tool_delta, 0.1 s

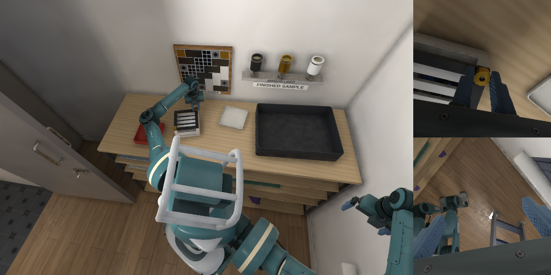R 483 772 144, 0 100 0, 75 0 -67, 110. L -135 953 844, -1 100 0, 99 1 12, 22. Base. Camera 1055, -6 84 55, 100 7 0

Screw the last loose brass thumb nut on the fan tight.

R500500500 L500500500500500500510 B500500500
